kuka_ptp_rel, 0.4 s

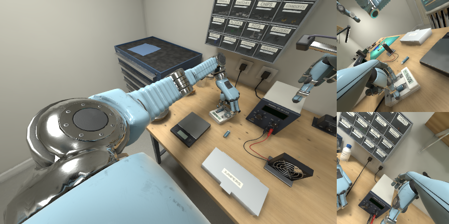R joints 84 40 -46 104 45 -99 66, 598 -17 274, 0 0 -100, 100 0 0, 108, tips 16 23 126, 25 155 127, 7 155 127, -11 156 122, -28 156 103. L joints 68 32 -22 32 87 -98 -95, 599 159 42, 2 8 -100, 18 98 8, 42, tips 16 -60 127, 25 -119 127, 7 -119 127, -9 -63 72, -21 -61 62. Torso joints 389. Camera 100 58 484, 45 49 -75, 73 -68 0

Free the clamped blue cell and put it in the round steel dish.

R: PTP_REL {A1 -0.01, A2 -0.11, A3 -0.07, A4 -0.03, A5 -0.07, A6 0.01, A7 0.06}
L: PTP_REL {A1 -0.08, A2 -0.41, A3 -0.10, A4 -1.02, A5 -0.23, A6 0.47, A7 -0.91}
L: GRIP(42.4)
